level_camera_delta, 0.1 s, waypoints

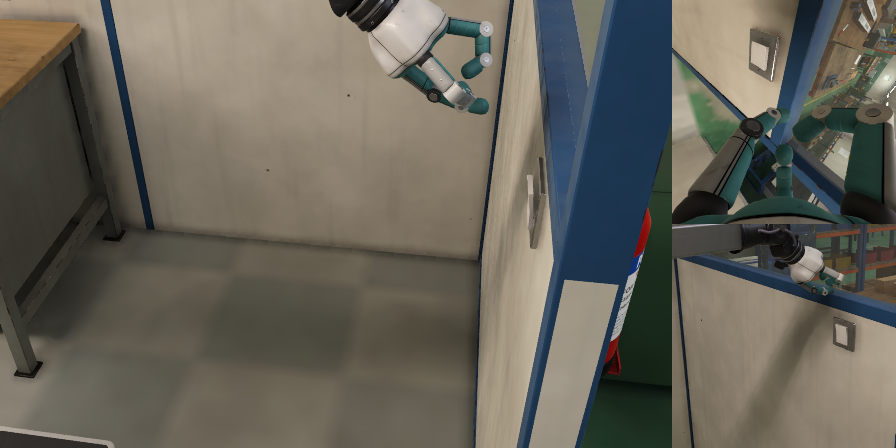R 156 431 797, 73 67 -14, 57 -71 -41, 10, tips 0 0 147, 17 9 108, -17 10 108. Camera 1647, -1 60 80, 100 1 0

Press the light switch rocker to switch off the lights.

R524496519478478501499t500500500i500500500m500500501
